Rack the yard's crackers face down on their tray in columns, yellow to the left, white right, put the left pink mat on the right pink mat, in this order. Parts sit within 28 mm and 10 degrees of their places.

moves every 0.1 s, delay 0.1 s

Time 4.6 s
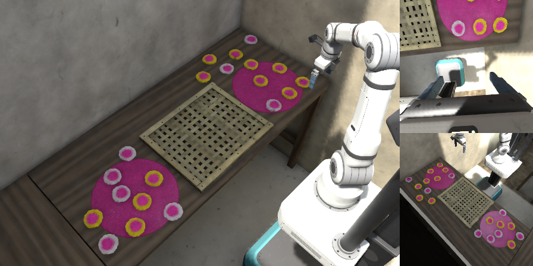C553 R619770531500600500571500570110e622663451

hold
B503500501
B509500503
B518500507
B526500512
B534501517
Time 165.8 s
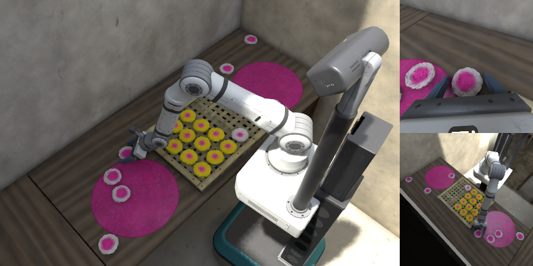C553 R419836481428568511515500599084e497708469

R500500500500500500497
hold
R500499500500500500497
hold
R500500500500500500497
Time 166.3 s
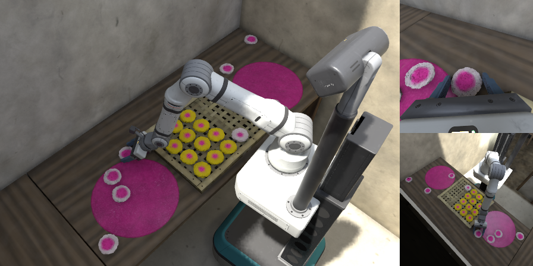C553 R419836481428568511515500599075e497708469

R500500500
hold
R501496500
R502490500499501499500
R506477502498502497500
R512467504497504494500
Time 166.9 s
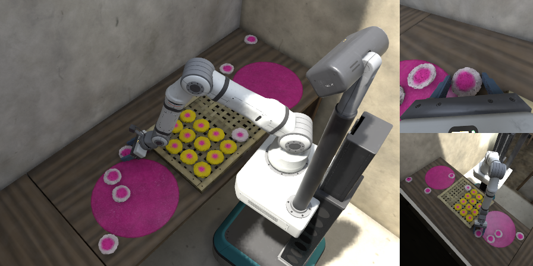C553 R420833481429569511516501599074e498707469

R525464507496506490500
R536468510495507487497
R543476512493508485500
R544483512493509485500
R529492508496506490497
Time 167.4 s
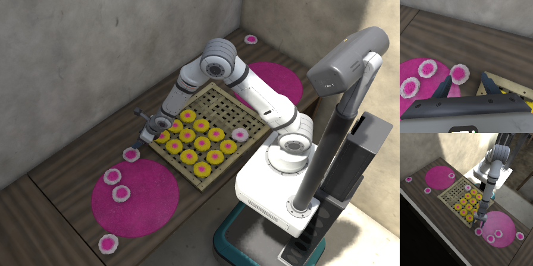C553 R436817486446583512529505596069e512688469

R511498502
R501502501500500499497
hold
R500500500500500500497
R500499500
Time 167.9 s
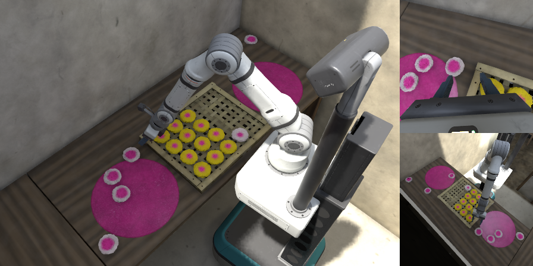C553 R441816487452587512532505595061e517684470

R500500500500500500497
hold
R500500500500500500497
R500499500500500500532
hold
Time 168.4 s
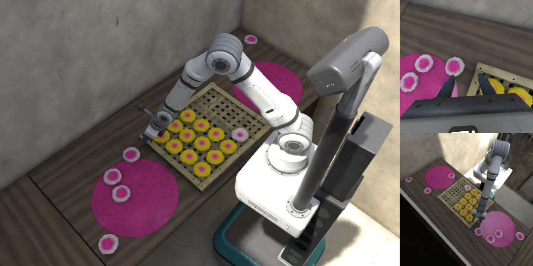C553 R441816487452587512532505595055e517684470

hold
hold
hold
hold
hold
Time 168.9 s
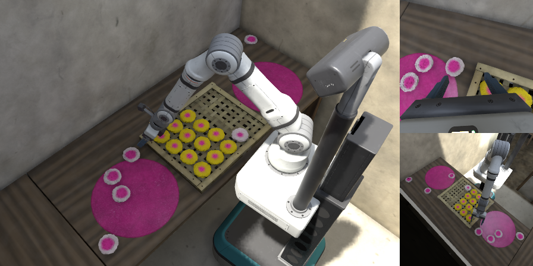C553 R441815487452587512532505595089e517684470

hold
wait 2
R495498497501498501500
R488498494502496502500
R477502488503493504500
R469508484504491504500
